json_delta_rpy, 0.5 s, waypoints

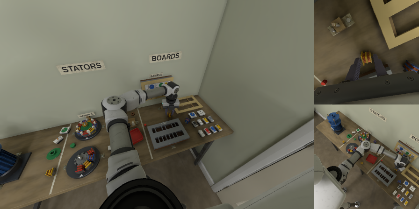R 744 -286 38, 0 1 -100, -24 -97 -1, 34. Base. Camera 249 -26 641, 69 -23 -68, -32 -95 0

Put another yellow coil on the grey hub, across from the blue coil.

{"arm": {"position": {"x": 0.0, "y": 0.0, "z": 1.9}, "grip": 0.00}}
